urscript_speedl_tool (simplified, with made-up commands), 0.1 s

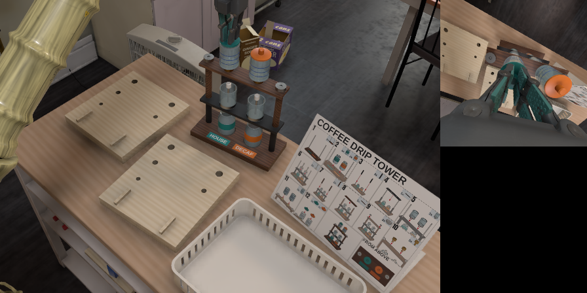R 42 810 1161, 0 100 0, 85 0 -53, 11. Base. Camera 2089, 1 75 67, 100 -2 0

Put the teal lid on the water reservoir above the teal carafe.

speedl(in_tool([0.000, -0.001, 0.020, 0.00, 0.00, 0.00]), a=5)
rq_move(240)
set_base([0.000, 0.000, 0.00])
